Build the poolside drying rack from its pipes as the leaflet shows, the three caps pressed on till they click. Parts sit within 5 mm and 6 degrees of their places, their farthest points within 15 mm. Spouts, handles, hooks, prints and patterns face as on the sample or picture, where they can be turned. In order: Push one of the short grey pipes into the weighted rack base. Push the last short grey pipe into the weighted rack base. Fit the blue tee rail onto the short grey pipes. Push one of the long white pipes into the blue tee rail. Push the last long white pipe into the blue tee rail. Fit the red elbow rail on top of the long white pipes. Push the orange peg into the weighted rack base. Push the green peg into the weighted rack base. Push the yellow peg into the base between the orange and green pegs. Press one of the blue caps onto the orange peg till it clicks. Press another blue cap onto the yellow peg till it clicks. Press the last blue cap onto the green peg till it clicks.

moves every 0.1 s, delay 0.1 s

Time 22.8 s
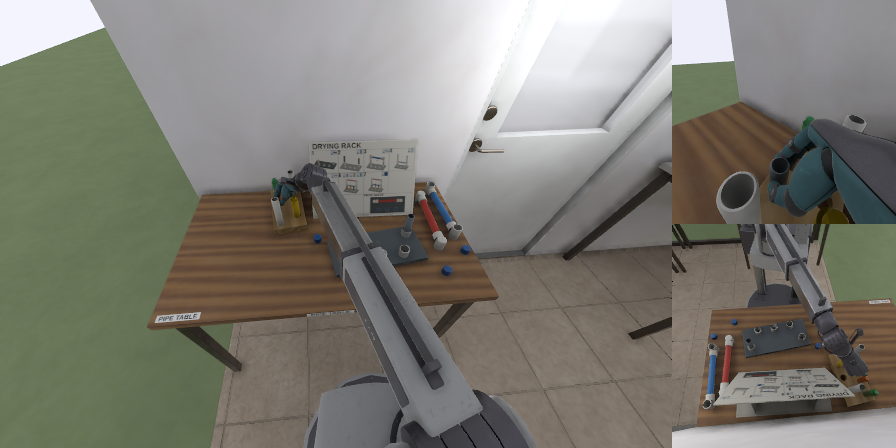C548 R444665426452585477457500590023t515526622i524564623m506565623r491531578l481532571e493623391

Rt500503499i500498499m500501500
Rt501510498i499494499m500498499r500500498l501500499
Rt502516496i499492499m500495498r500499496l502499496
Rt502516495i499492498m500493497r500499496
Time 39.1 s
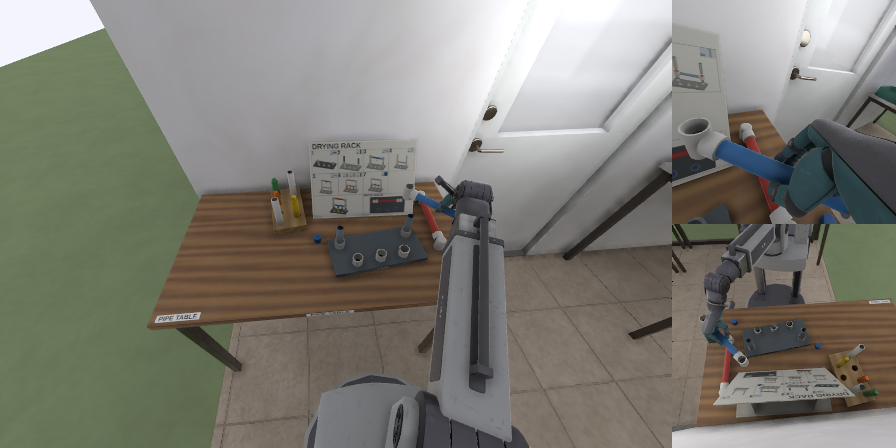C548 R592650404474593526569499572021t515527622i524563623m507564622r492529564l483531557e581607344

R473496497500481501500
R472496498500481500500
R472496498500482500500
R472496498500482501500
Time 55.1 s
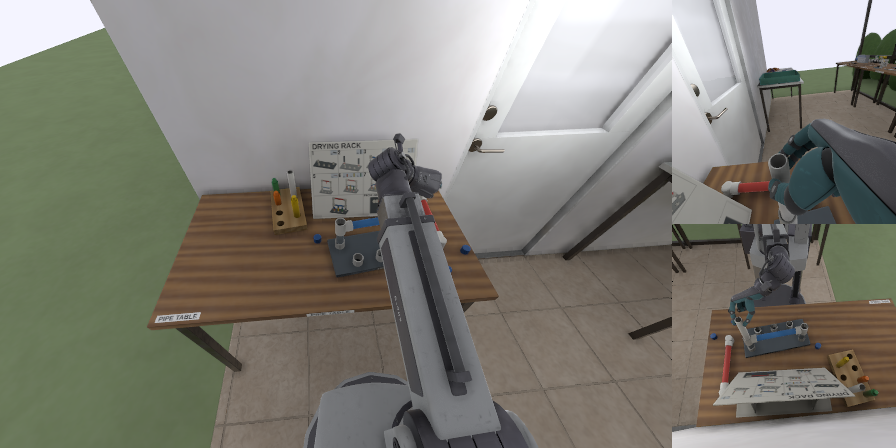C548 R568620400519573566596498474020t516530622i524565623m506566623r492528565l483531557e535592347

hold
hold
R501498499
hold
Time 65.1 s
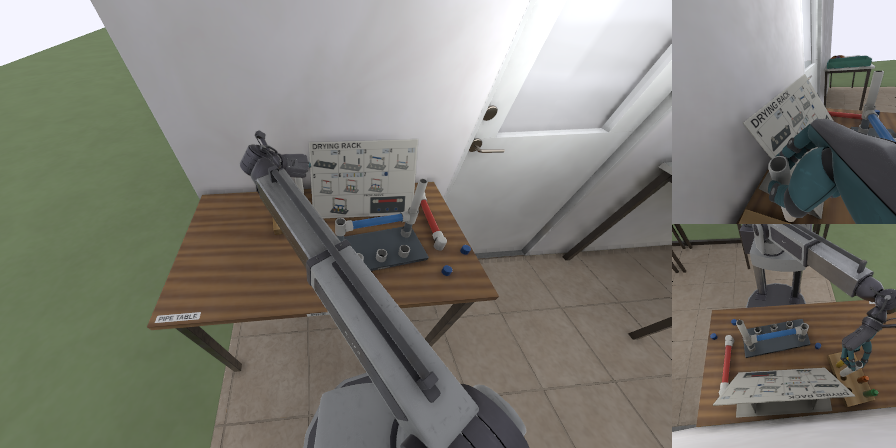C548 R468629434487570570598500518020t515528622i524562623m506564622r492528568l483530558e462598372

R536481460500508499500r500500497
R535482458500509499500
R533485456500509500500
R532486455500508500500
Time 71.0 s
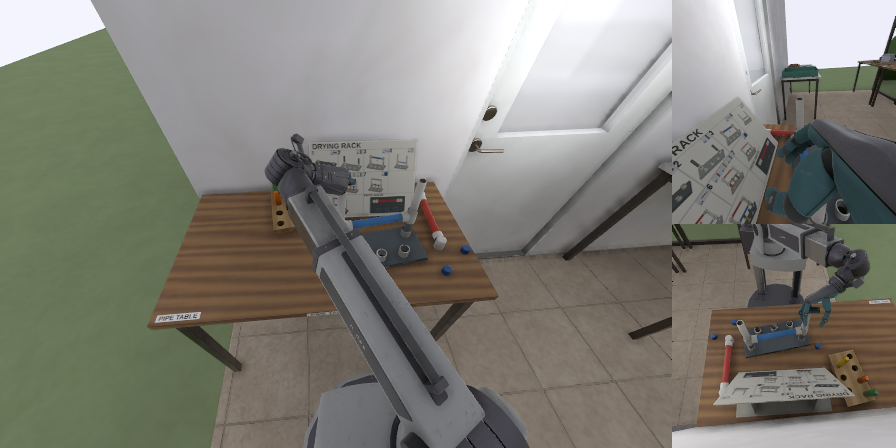C548 R502618402507573568600499490041t515519622i524575623m507576623r491532578l479533573e485589347

R524494499501498503500r500500501l502500499
R532501501499498505500l503500498
R537511501497498506500
R538521500496497507500l501499498
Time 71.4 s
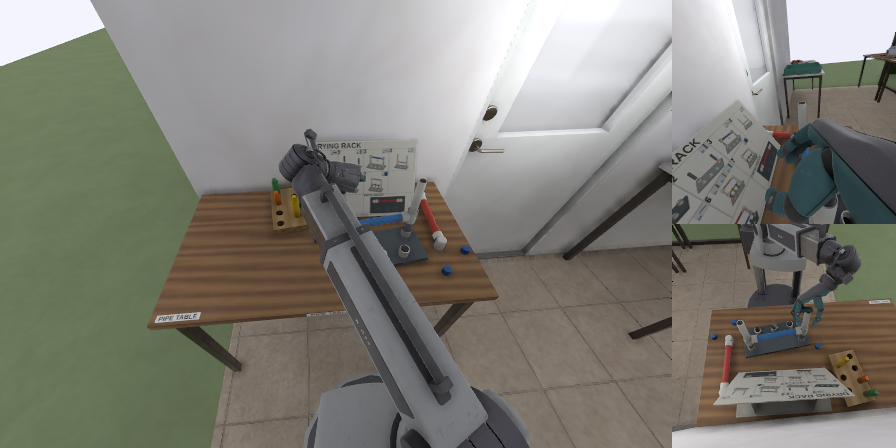C548 R511616402503573568600504493041t515519622i524575623m507576623r491531577l480533573e494587346

R537529500496496507500l501499499
R537533499495496507500l501499499
R534532499496497506500l501500499
R528528499497498504500l501500499
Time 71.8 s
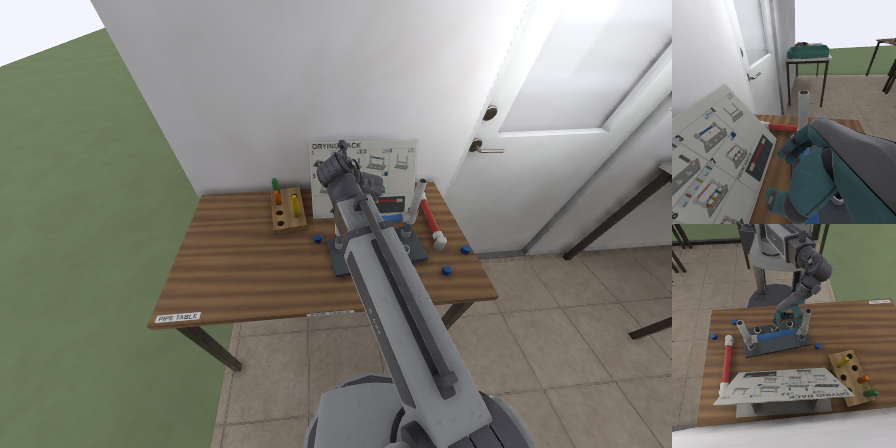C548 R527629402491577563599513497041t515519622i524575623m507576623r491531578l480532572e512594346

R522521499498499503500
R515515498l501500500
R509507498499500501500
R504502499l501500500
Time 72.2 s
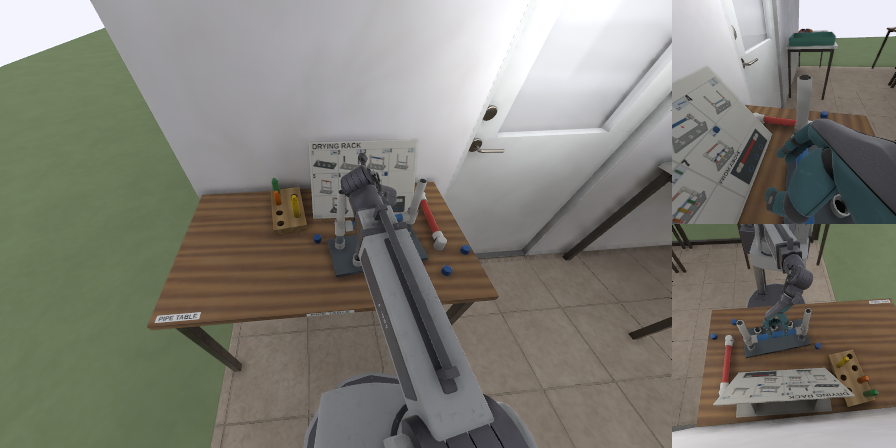C548 R536639402486578561598518499041t515519622i524575623m507576623r491531578l481532571e522601345

hold
hold
hold
R501496499
R501490499e499494500
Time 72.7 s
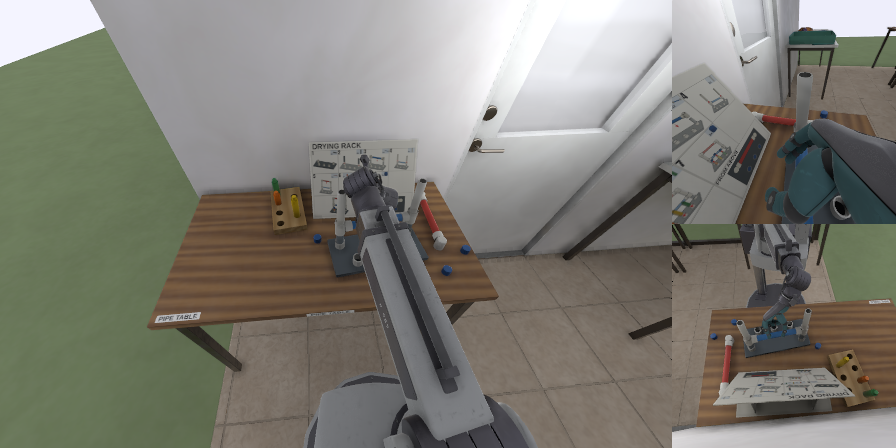C548 R537640402486579560598519499041t515519622i524575623m507576623r491531578l481532571e523601346

R501483499e500487501
R501480499e500484501
R501484498e500488500
R501491498
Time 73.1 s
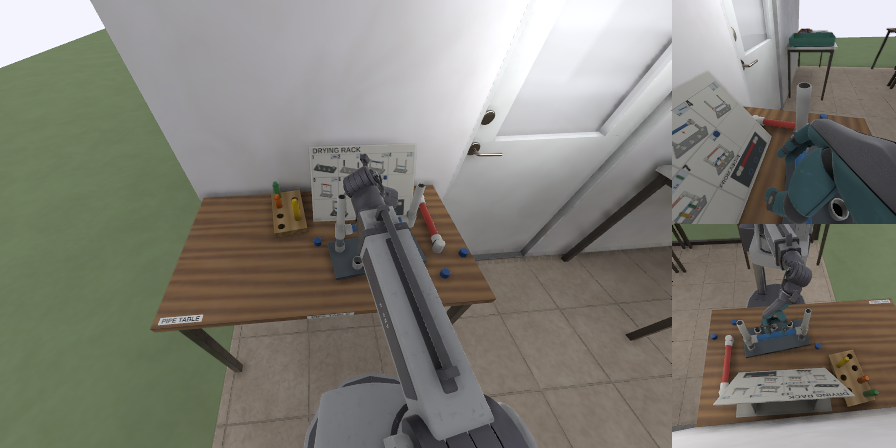C548 R541636401485579560598519499041t515519622i524575623m507576623r491531578l481532571e527597344

hold
hold
hold
hold
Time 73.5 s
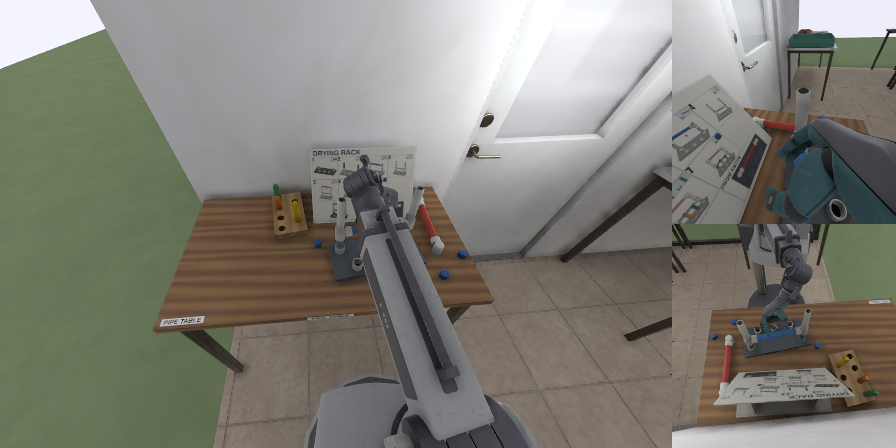C548 R537641402486579560598519499041t515519622i524575623m507576623r491531578l481532571e523601346

R504500508
R507502518499499501500
R512505529498499502500
R516507537498498504500
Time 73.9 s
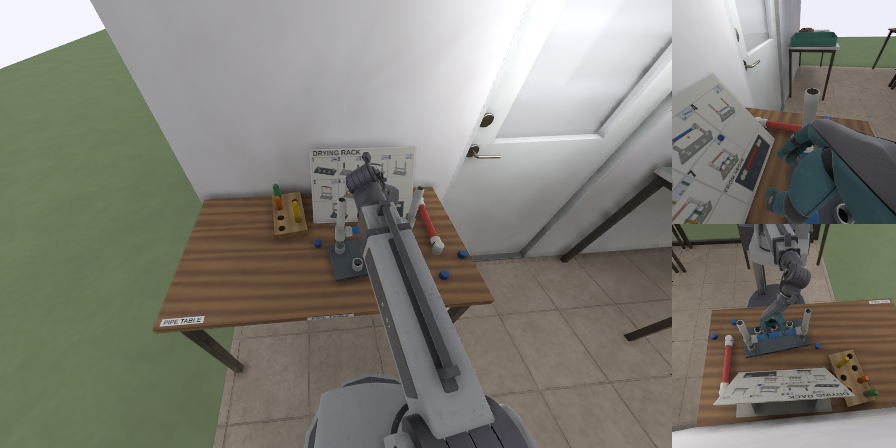C548 R539642408485580559598520499041t515519622i524575623m507576623r491531578l481532571e524602350

R522509542497498505500
R529509543496497505500
R536509539496497506500
R541510534496497507500
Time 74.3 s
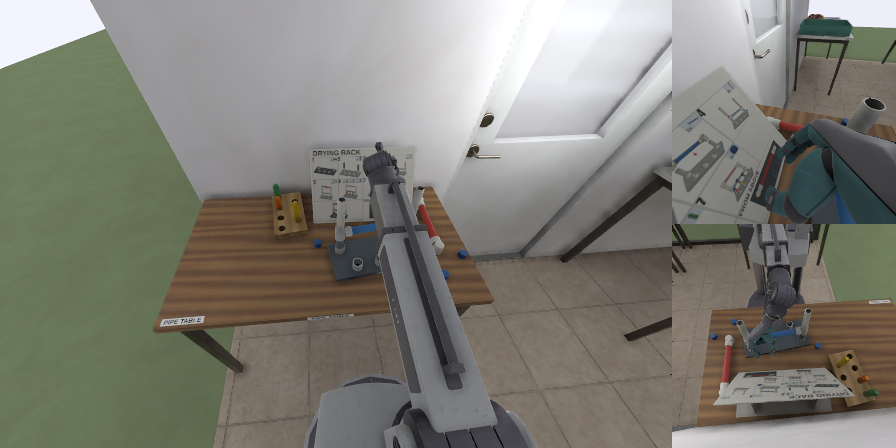C548 R548647426477581553596526501041t515519622i524575623m507576623r491531578l481532571e534603368

R547512526495497507500
R550514517495496506500
R551517508495496506500
R550520499495497506500
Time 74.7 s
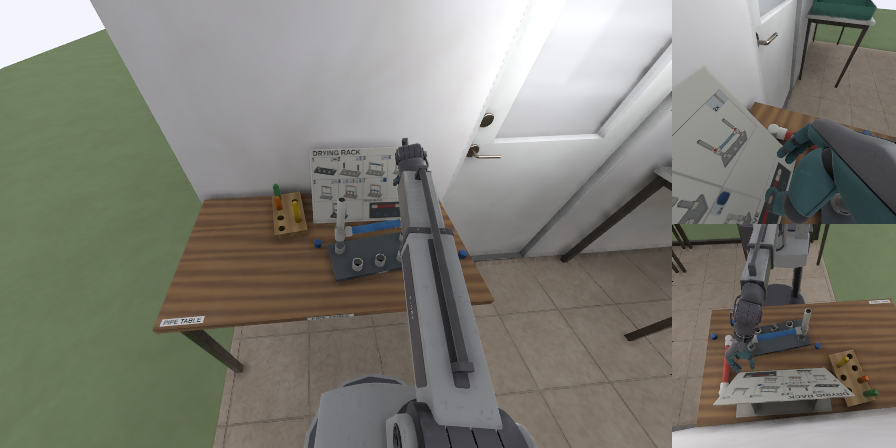C548 R568653436466582545593536504041t515519622i524575623m507576623r491531578l481532571e555604383

R547523490496498505500
R545527484496498504500
R540529479497498504500
R536531476497498503500
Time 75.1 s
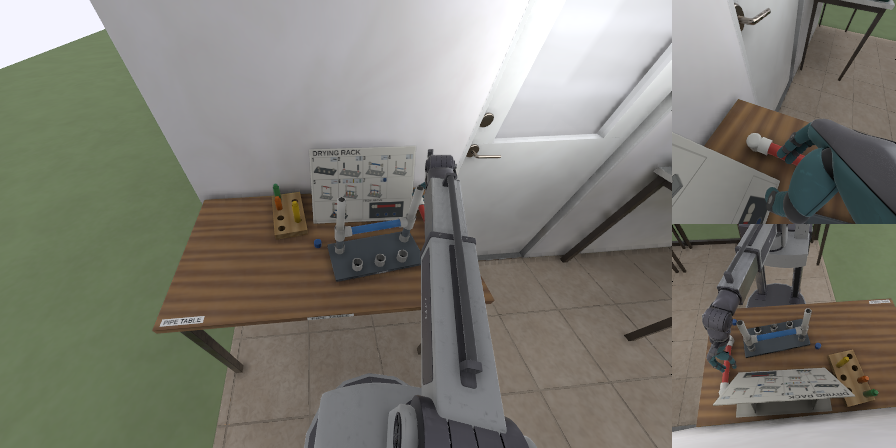C548 R587665431458582538590544505041t515519622i524575623m507576623r491531578l481532571e576612383

R528530477498499502500
R522528480498499501500
R514521485
R508514490
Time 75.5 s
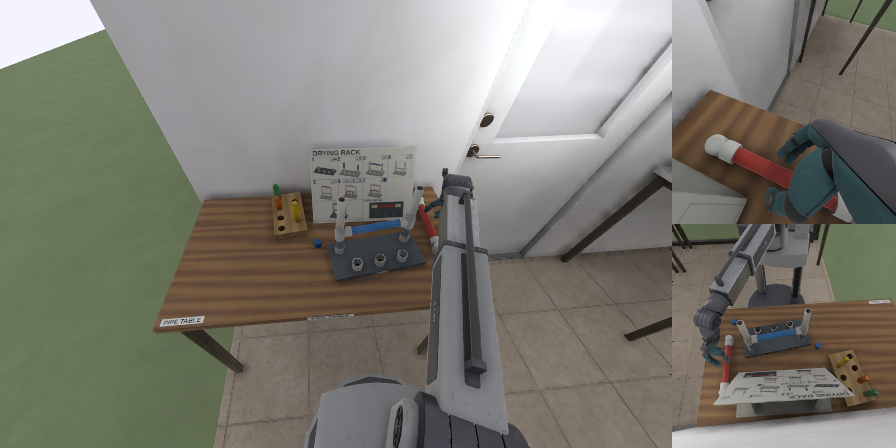C548 R598678422454582535588547505041t515519622i524575623m507576623r491531578l481532571e588622376

R503506495
R501501498
hold
hold
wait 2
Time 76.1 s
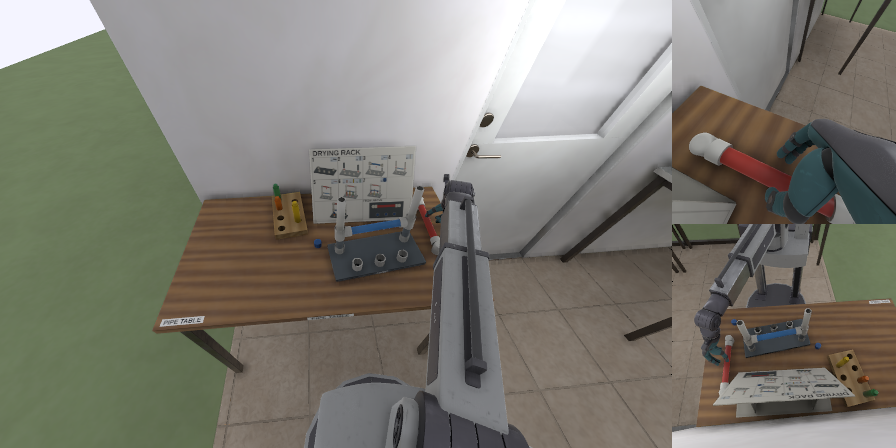C548 R599681421455582535588546505041t515519622i524575623m507576623r491531578l481532571e590626374

hold
hold
R499498499
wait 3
R495506500
R491513501500500501500t500501500i500498500m500499500
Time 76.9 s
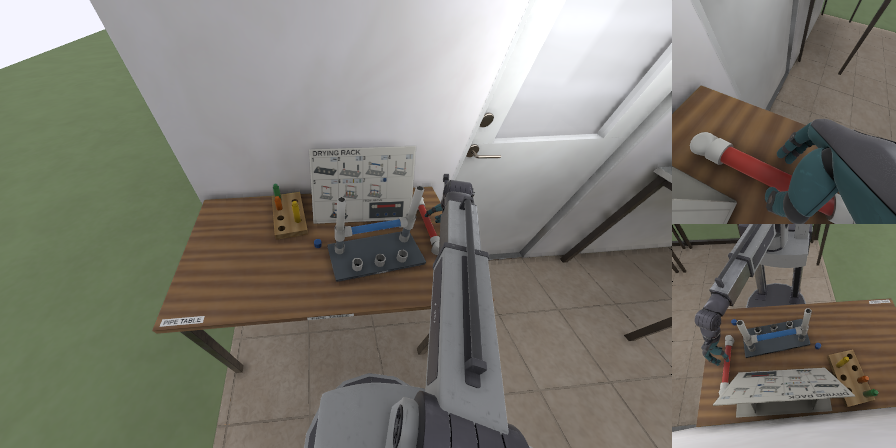C548 R599681421455582535588546505041t515519622i524575623m507576623r491531578l481532571e590626374

R492515501t500504500i500494500m500496500
R496513499
R498508499500499500500t500504500i500494500m500496500
Rt500504500i500494500m500496500
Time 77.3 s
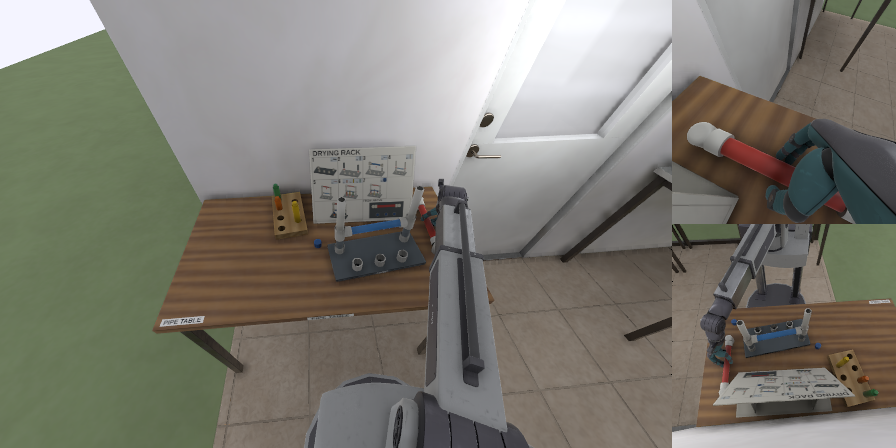C548 R596688421454582535588547505035t515522622i524570623m507573623r491531578l481532571e588631375

Ri500494500m500496500
Rt500503500i500494499m500496500
Rt500504500i500493499m500496500
Rt500499500i500499500m500496500
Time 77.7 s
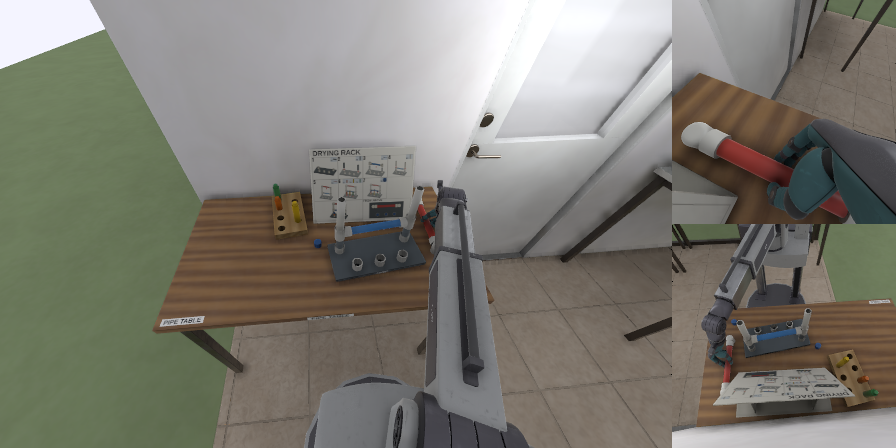C548 R596688421454582534588547506026t515525622i524565623m507568623r491531578l481532571e588632375

Rm500496500
Rm500496500
Rm500495500
Rt501507499i499495499m500498499r500500499l501500499
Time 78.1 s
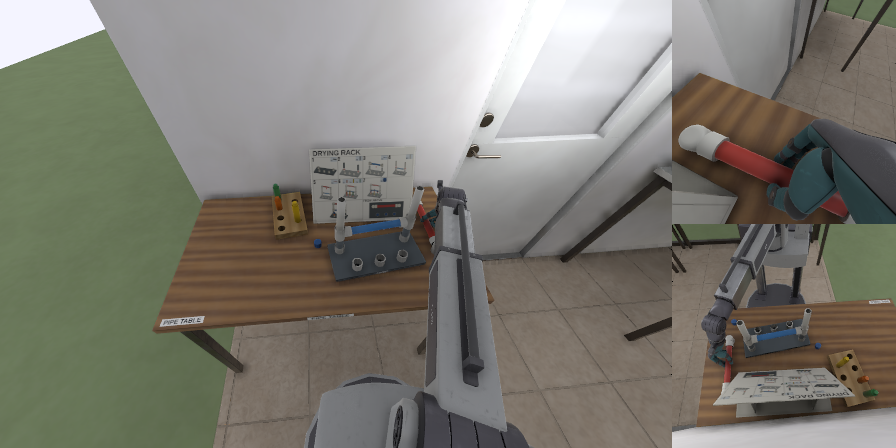C548 R596688421454582534588547506025t515524622i524564623m507564623r491531578l481532571e588632375

Rt501514497i499492499m499496498r500499496l502499497
Rt502519495i499491498m499493497l502499496
R501497499m499493497r500499496l502500496
R501489499t502518495i499490498m500491497r500499496l502500496
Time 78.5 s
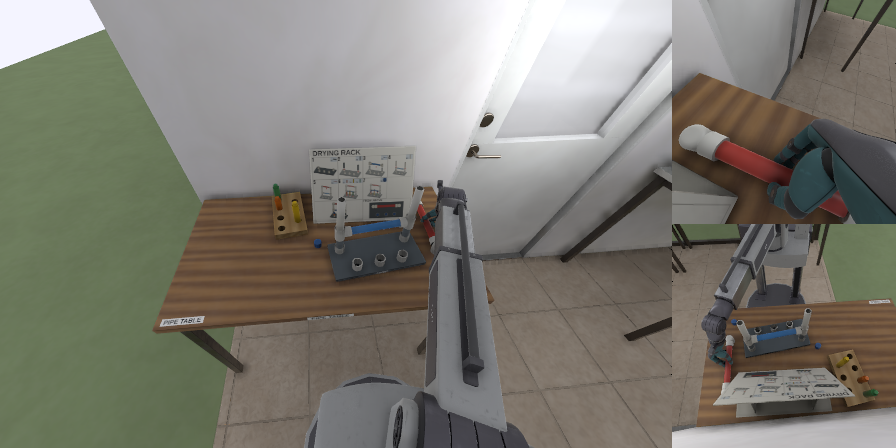C548 R596688421454582534588547506022t515526622i524562623m506563623r491531575l482531568e588632375

R501479498r500499496l502500496
R503467494500499500500r500499496l501499496
R505459489500497500500r500499496l501499496
R506453485500494500500r500499496l501500496
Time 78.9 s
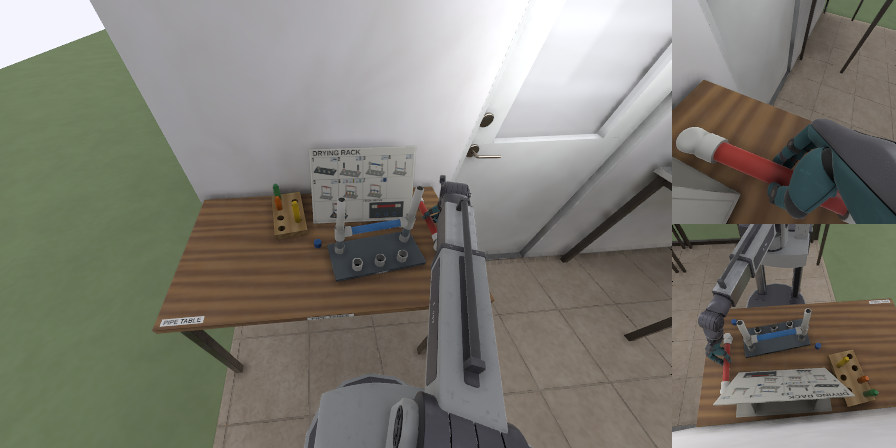C548 R597681420454582534588547506021t514526622i524561623m507562623r492529571l483531562e588625374

R507449483501491500500t503519494r500499496
R503448484501488500500r500500496l500500498
R498448487500485500500
R492452492500483500500m499492496r500500496l500500499
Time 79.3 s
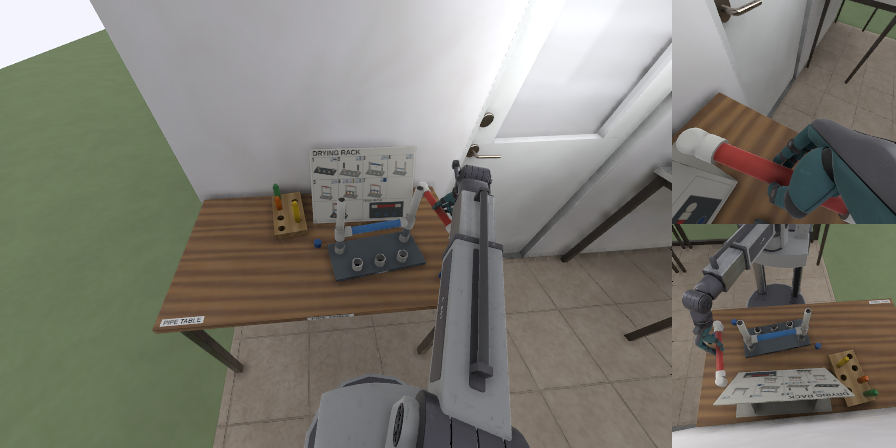C548 R598660414450582528587547517021t514526622i524561623m507562623r492528567l483531558e592608367

R487457496500482501500
R483463499500481501500
R481467501500481500500
R480471503500481500500
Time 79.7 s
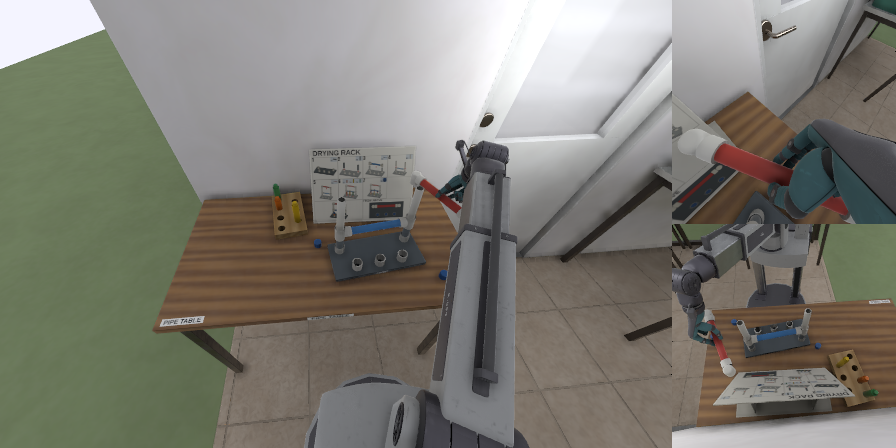C548 R593642411444582514579547539021t514526622i524561623m506562623r492528565l483531557e592593366

R480474503500482501500
R480476503501482501500
R479477503501481500500
R478479502500481500500
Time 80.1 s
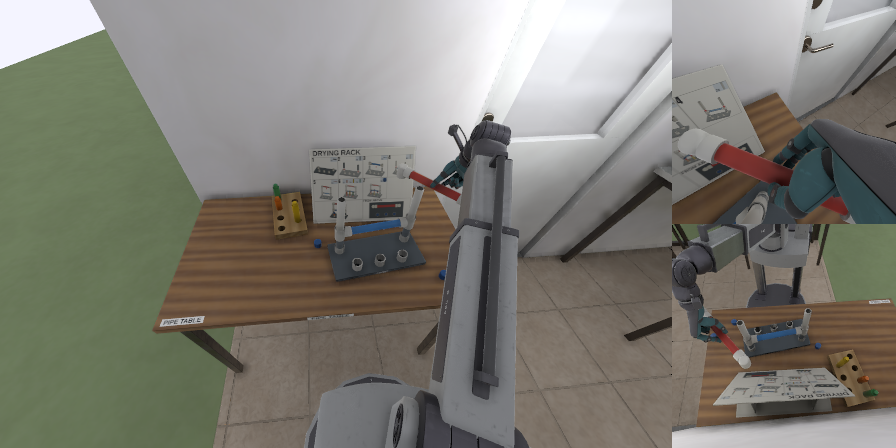C548 R584631412443582498565547559021t514526622i524561623m506562622r492528565l483531556e590584370

R479482501500482500500
R478483499500482501500
R478485498500482501500
R478487497500482500500
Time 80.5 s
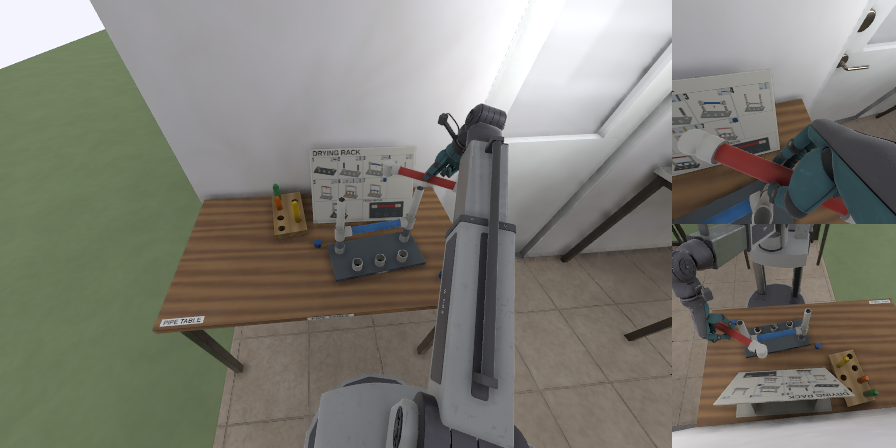C548 R575624412446582483547547575021t514526622i524561623m506562622r492528565l483531556e586577374

R478489496500482500500
R476490495500481501500
R476491494500481501500
R474493492500482500500
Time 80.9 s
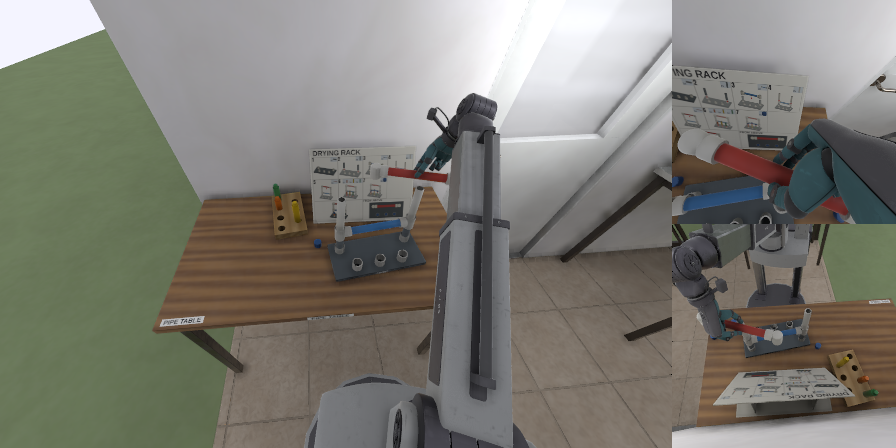C548 R565620411452582468525547585021t514526622i524561623m506562622r492528565l483531556e581573378

R473494491500482500500
R470496490500481500500
R467498488500482500500
R465500487500484501500
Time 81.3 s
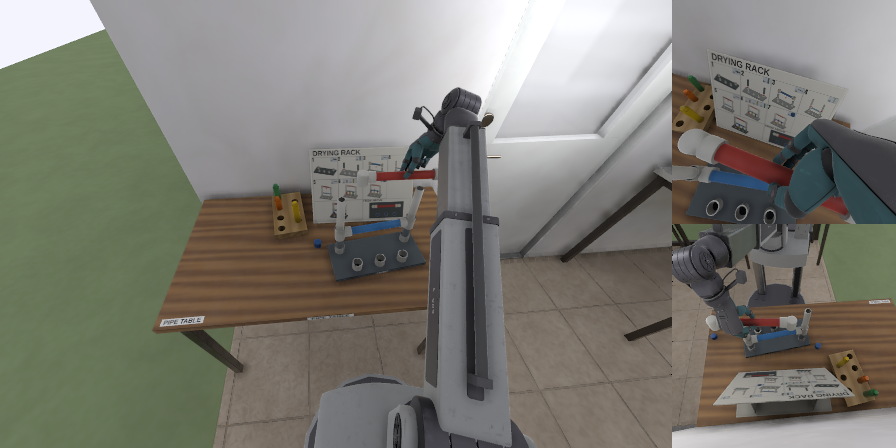C548 R554618407463582456501547588021t514526622i524561623m506562622r492528565l483531556e572572380

R468500487500487501500
R474500489500490500500
R483499492500494500500
R492499495
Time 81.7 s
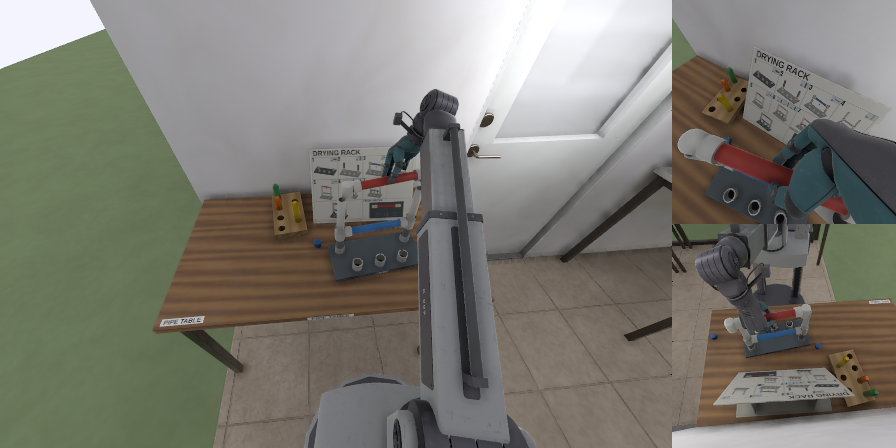C548 R540619402473582450483547586021t514526622i524561623m506562622r492528565l483531556e561573379

hold
R500498499
hold
hold
hold
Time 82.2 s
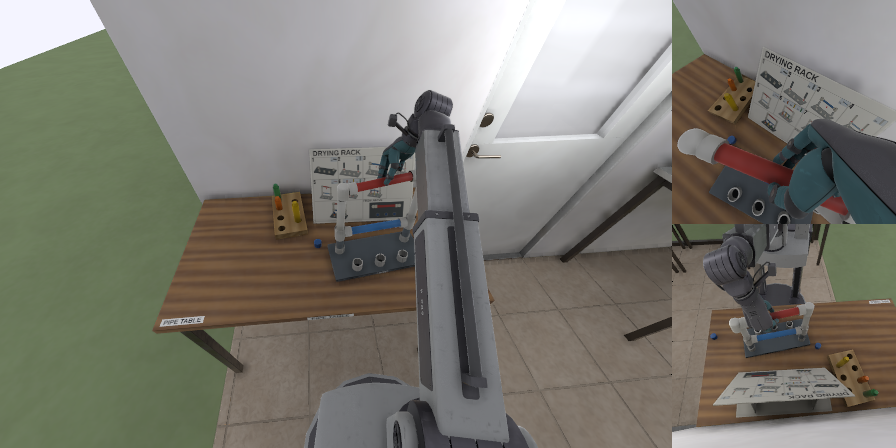C548 R538619401474582449481547586021t514526622i524561623m506562622r492528565l483531556e559573378

hold
Rt504519494i498491498m500493498r500501498
hold
R502498498
hold
R501498499
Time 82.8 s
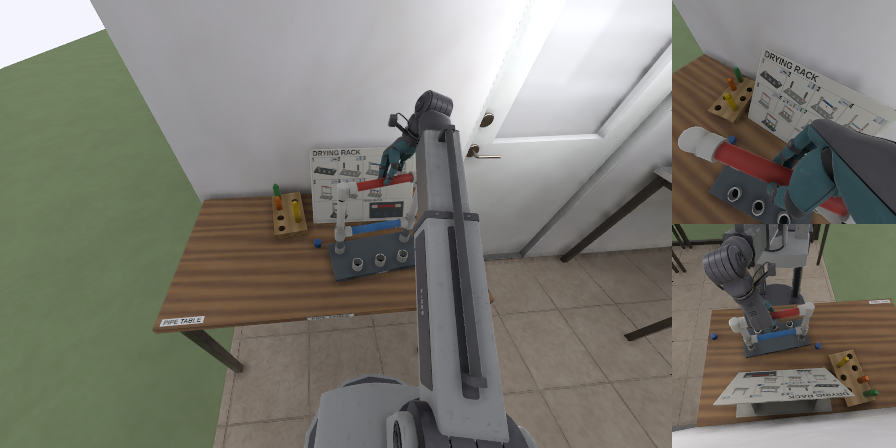C548 R538619401474582449481547586021t515526622i524561623m506562623r492529564l483531556e559573378

hold
hold
R500498493500501501500
R499498488499502502500
R499498487499503502500
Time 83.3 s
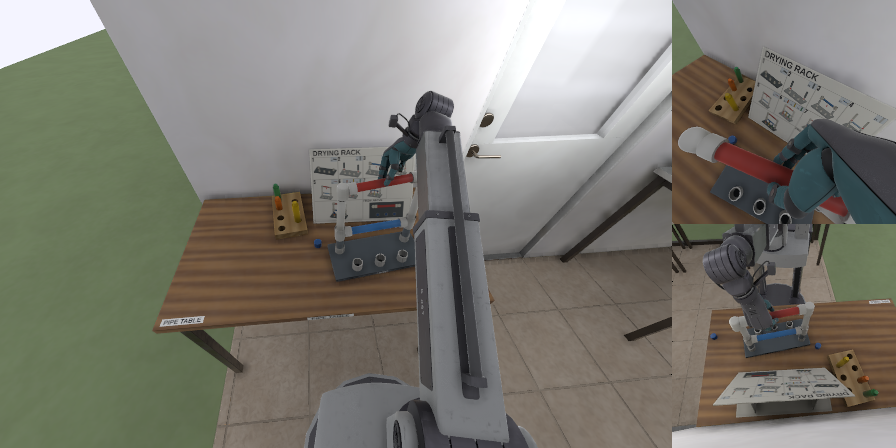C548 R538619399472582449481547586021t515526622i524561623m506562623r492529564l483531556e559573377

R499499490499503502500
R499501494
R500504497
R501505499
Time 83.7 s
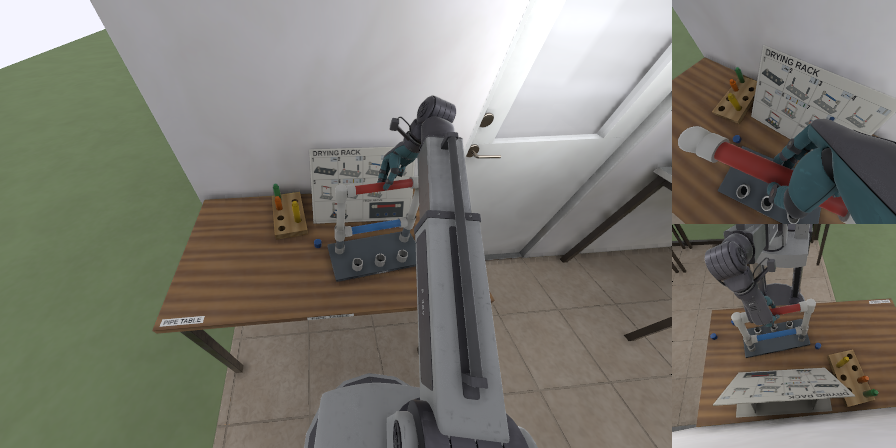C548 R537620396469580449483548586021t515526622i524561623m506562623r492529564l483531556e560574373

R501505499
hold
hold
hold
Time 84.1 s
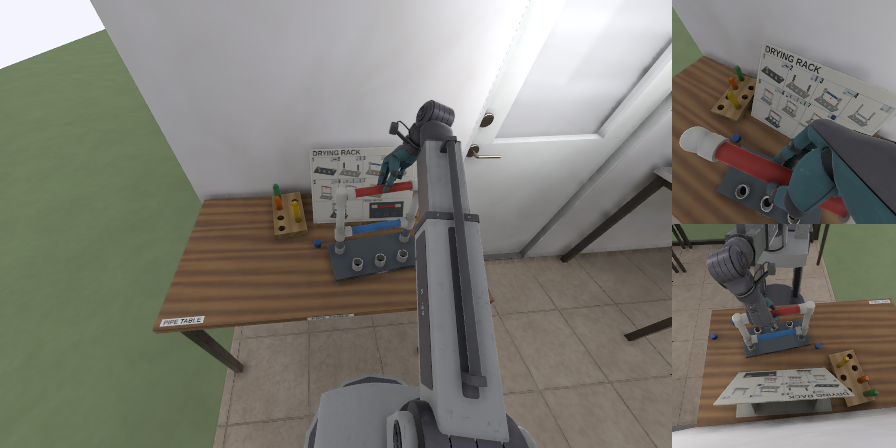C548 R537622396469580449483548586021t515525622i524561623m506562623r492529564l483531556e560576373

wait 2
R501502498
R500505498
R500507498499500500500
R500507498
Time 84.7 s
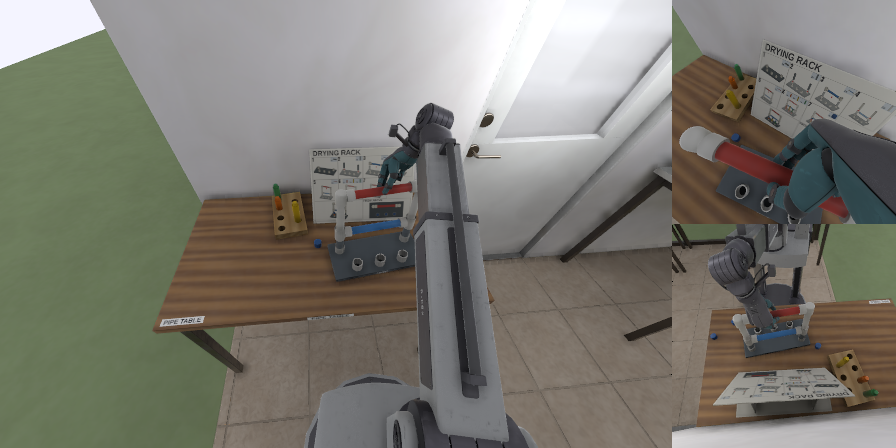C548 R537624396469580449483548586021t515525622i524561623m506562623r492529564l483531556e560578373

R500506498
R500505498
R501503498
Rt502520494
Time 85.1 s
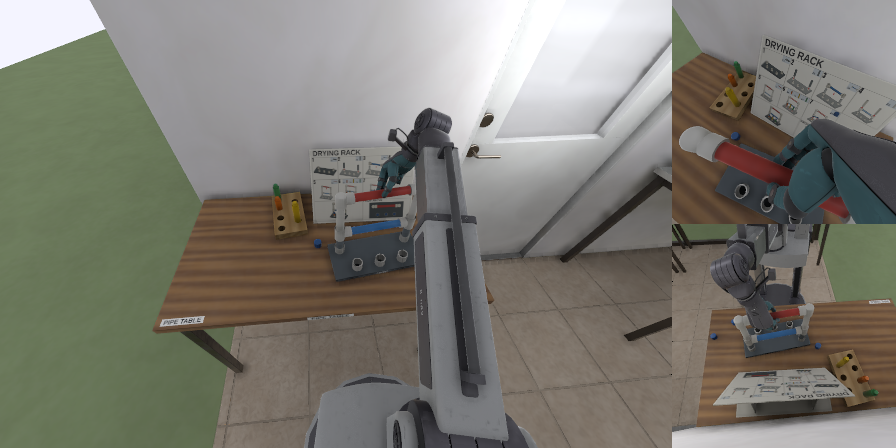C548 R537626395469580448483549586021t515525622i524561623m506561623r492529564l483531556e559580373

hold
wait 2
R498500500
R497500501
R497500500
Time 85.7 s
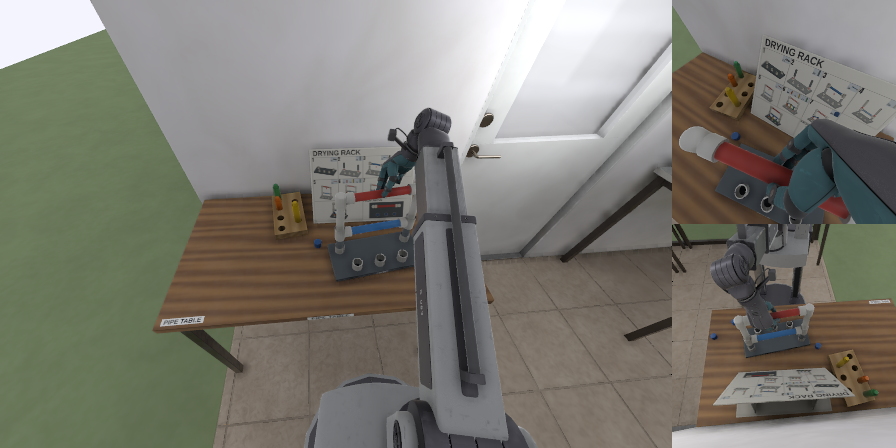C548 R537626396469580448483549586021t515525622i524560622m506561623r492529564l483531556e559580374

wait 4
R500499498t501511497i499496499m500498499r500500499
R500498499t500499500i500499500m500499500r500500501
R500496499i500501500m500501500r499500500
R500495498r500500499
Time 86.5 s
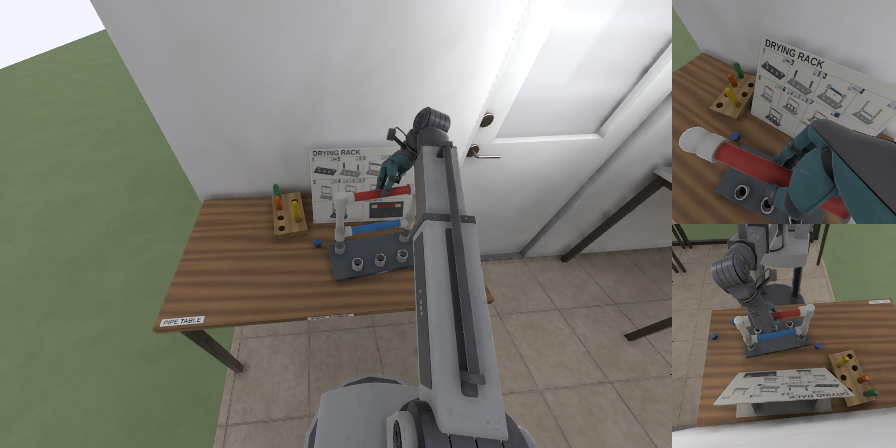C548 R536626396469580448483549586023t515523622i524561623m506562623r492529565l483531557e559580374

Rt501500500i500501500m500501500r500500499
Ri500501500m500501499
Rt500496499i500505500m500505499r500500501l500500501
Rt500493499i500512500m500511499r500500503l500499505
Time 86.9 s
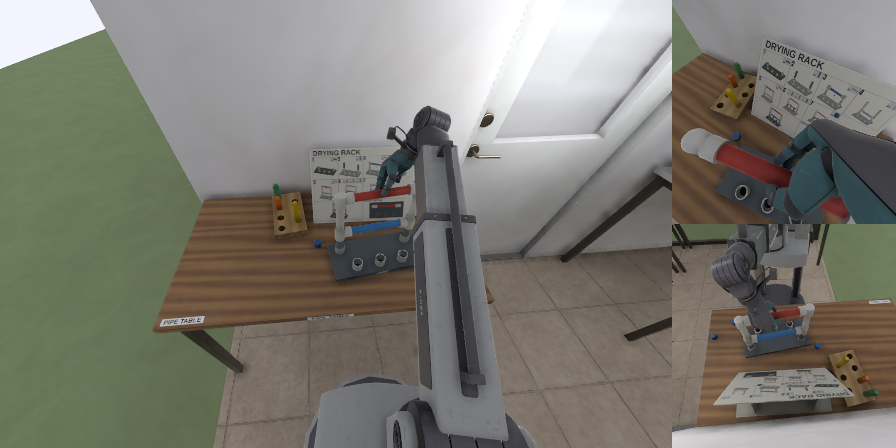C548 R536625396469580448483549586026t515523622i524563623m507564623r492529565l483531557e559579374

Rt500494500i500512500m500511500r499501509l500501508
Rt500497500l500501506
R500498500t500501500r499501506l500502508
R499494506501501501500t500502500r500502504
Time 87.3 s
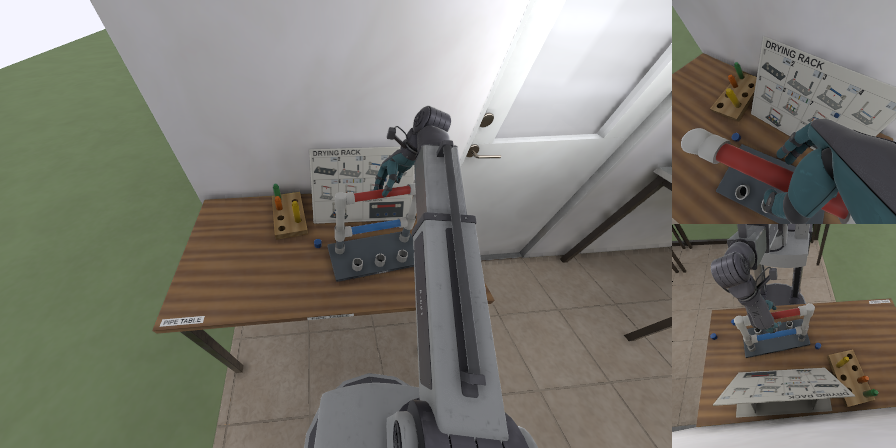C548 R536625396469580448483549586043t515517622i524575623m507575622r492530573l482531564e559579374

R497491512501504502500t500502500r500501503l500501506
R495493518502507502500r500501502l500501502
R494497522503509502500t500501500l500501502
R493502525504512503500
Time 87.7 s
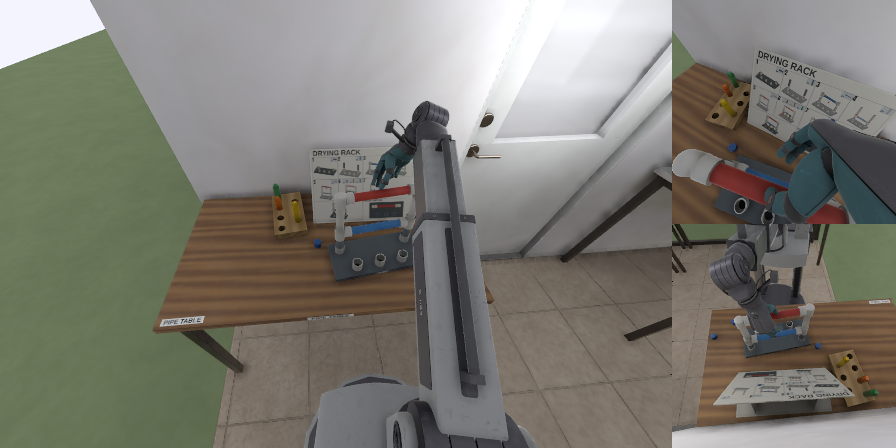C548 R534623402464580452488547588042t515519622i524575623m507576622r491531578l482532569e558578377

R492506526505515504500
R492510526505517504500l500500501
R492512525506518504500
R491514527507518503500
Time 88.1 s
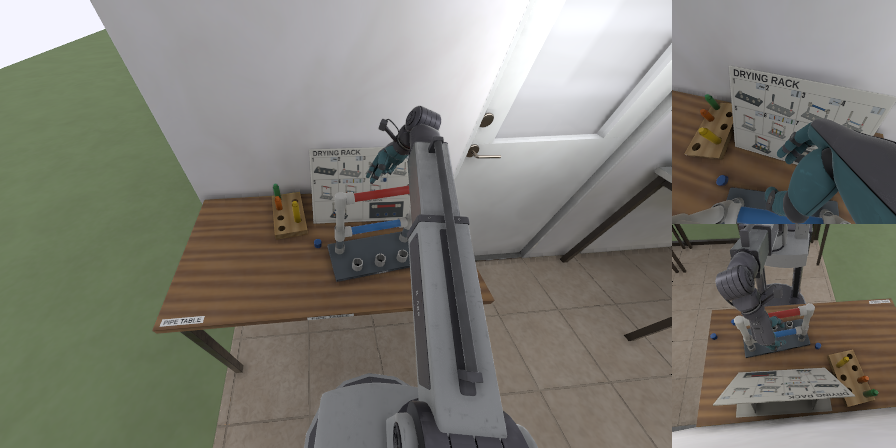C548 R530627415451580467505541591041t515519622i524575623m507576622r491532578l482532570e556581380

R490514529507518503500
R490514530506516503500
R491514529505513502500
R493511523504509501500
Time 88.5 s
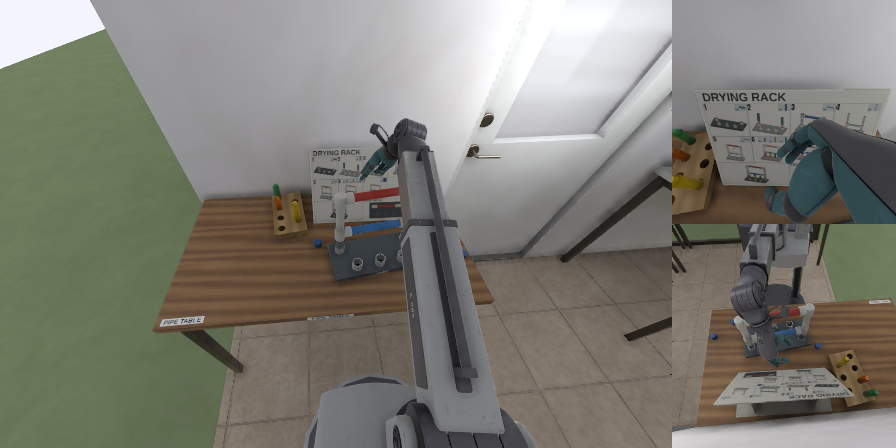C548 R526634428442580486525534591041t515519622i524575623m507576622r491532578l482532570e552589383

R495507515503506500500
R498502506
hold
hold
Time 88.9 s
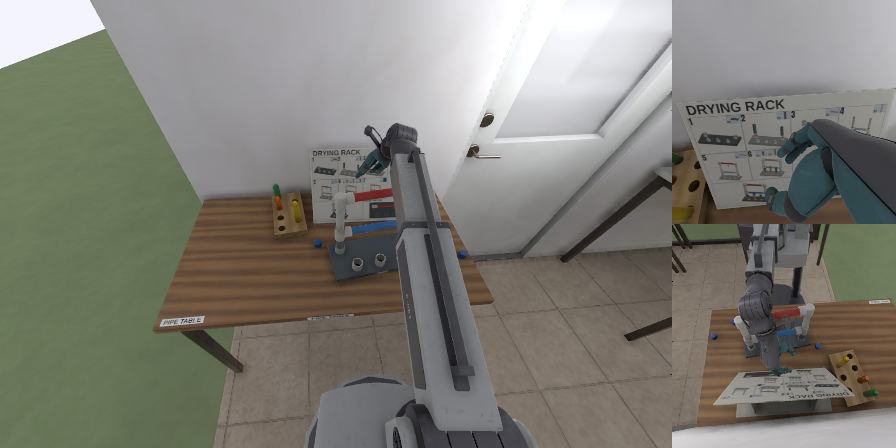C548 R523637434441580493532531590041t515519622i524575623m507576622r491532578l482532570e548593386

hold
B499502500
B495507500
R500498499 B489515500
B484523500
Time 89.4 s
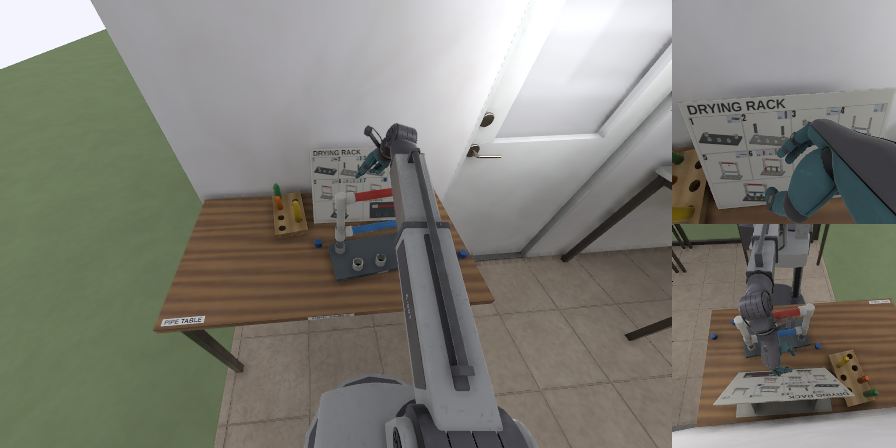C548 R523637434441580493532531590041t515519622i524575623m507576622r491532578l482532570e547593386

B479530500
B475536500
B472541500
B470544500
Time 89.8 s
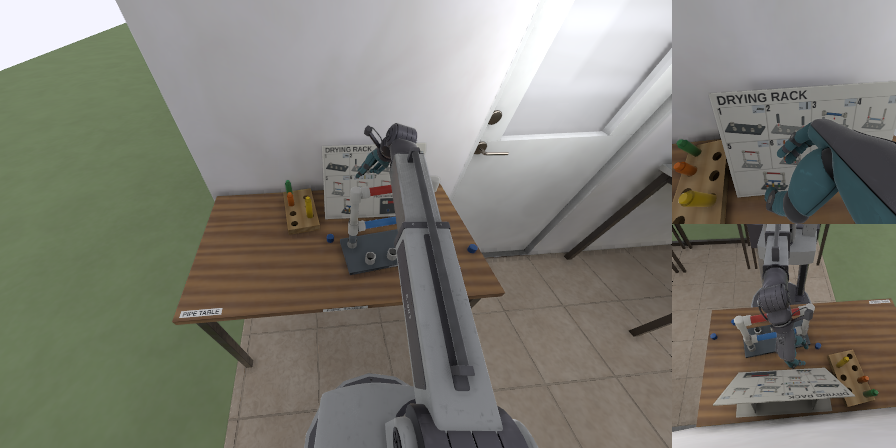C548 R518635434441580493531531590041t515519622i524575623m507576622r491532578l482532570e543592387

B468546500
B467547500
B468547499
B470544499
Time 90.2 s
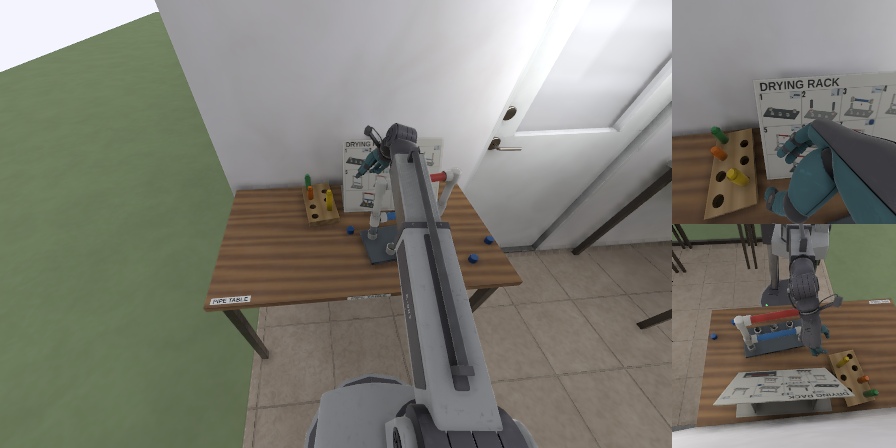C548 R521638429441581493532531590041t515519622i524575623m507576622r491532578l482532570e545594381

B473539500
B477534500
B481528500
B486521500
